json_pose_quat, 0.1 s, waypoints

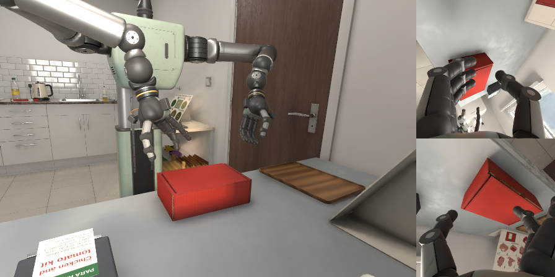R 499 -80 972, 34 20 -92, -57 82 -3, 99, tips 0 -60 145, 23 102 129, 0 56 147, -23 102 129. L 533 228 988, 49 -36 -79, 86 3 51, 33, tips 0 26 145, 23 -25 146, 0 -24 146, -23 -25 146. Base. Camera 1074 -290 1146, -83 50 -22, 51 86 3
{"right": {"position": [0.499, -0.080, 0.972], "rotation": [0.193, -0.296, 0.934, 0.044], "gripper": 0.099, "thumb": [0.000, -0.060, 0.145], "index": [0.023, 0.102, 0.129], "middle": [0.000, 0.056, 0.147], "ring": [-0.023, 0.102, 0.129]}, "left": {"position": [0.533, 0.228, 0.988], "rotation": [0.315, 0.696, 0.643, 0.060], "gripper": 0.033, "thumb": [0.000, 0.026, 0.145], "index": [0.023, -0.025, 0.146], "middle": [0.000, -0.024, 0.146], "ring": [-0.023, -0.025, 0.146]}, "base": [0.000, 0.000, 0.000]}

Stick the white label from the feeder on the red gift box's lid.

{"right": {"position": [0.519, -0.167, 0.975], "rotation": [0.313, 0.024, 0.934, 0.173], "gripper": 0.068, "thumb": [0.000, -0.047, 0.145], "middle": [0.000, 0.035, 0.147], "ring": [-0.023, 0.102, 0.130]}, "left": {"position": [0.544, 0.212, 0.983], "gripper": 0.032, "thumb": [0.000, 0.026, 0.144], "index": [0.023, -0.023, 0.146], "middle": [0.000, -0.025, 0.146]}, "base": [0.000, 0.001, 0.000]}
